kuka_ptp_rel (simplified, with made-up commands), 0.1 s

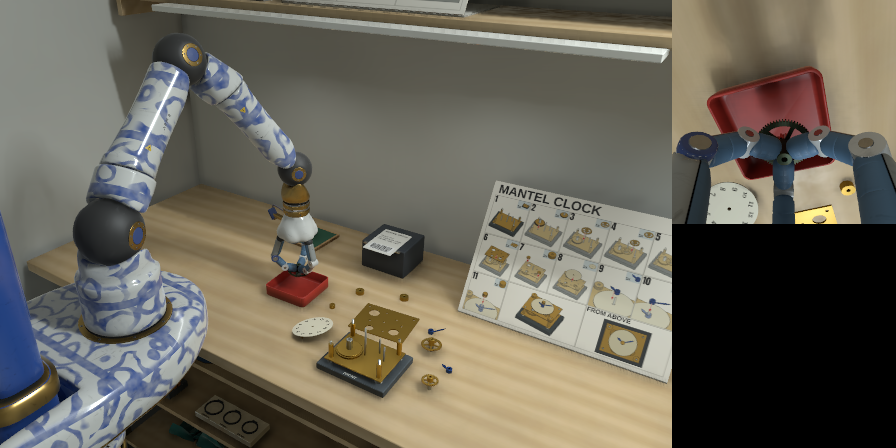R joints -18 41 -32 113 36 36 5, 480 -62 54, 0 -1 -100, 73 -69 0, 6, tips 0 -11 132, 10 5 132, -10 5 132. Torso joints 558. Base. Camera -446 -791 766, 74 50 -45, 56 -83 0

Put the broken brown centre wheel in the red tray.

PTP_REL {A1 0.49, A2 0.44, A3 0.63, A4 0.39, A5 0.55, A6 -0.90, A7 -0.59}
GRIP(0.0)
